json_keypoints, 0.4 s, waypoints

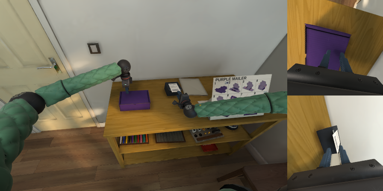R 753 -369 880, 98 -2 -18, 18 -1 98, 26. L 803 33 920, 6 -1 -100, 100 -4 6, 30. Camera 146 -14 1462, 73 -9 -68, -12 -99 0
{"right": {"points": [635.2, -366.5, 900.8, 749.2, -368.9, 857.0, 757.4, -369.2, 902.3]}, "left": {"points": [796.1, 33.2, 1039.4, 828.0, 31.7, 921.1, 778.6, 33.5, 918.2]}}

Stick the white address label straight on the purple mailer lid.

{"right": {"points": [681.0, -367.6, 899.3, 795.5, -370.0, 858.3, 802.6, -370.3, 897.6]}, "left": {"points": [796.7, 33.3, 1039.1, 828.5, 31.8, 920.7, 779.1, 33.6, 917.8]}}
